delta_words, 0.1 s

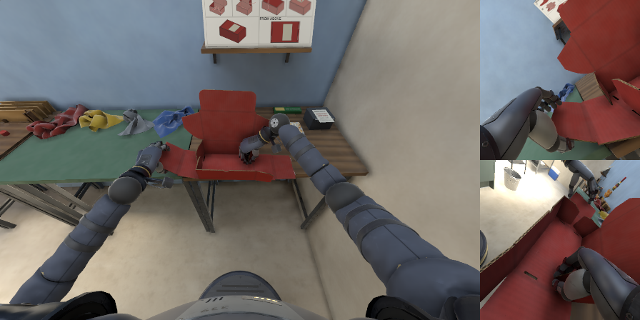R 37 539 466, 0 100 1, -100 0 2, 0, tips 16 38 123, 20 53 124, 5 50 124, -12 49 121, -27 51 109. L -292 472 420, -1 82 58, 1 58 -82, 70, tips 14 -3 124, 21 -88 125, 4 -88 125, -13 -88 122, -27 -88 110. Base. Head 1 49. Camera 1426, 0 75 66, 100 0 0

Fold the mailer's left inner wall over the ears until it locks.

R right 1 down 15 tipnear 1t500511497i500497499m500500500r500500500l499500500 L right 18 up 28 away 8 tipaway 0 close 4t501496500i500500500m500500500r500500500l499497499 B500500500 E499500
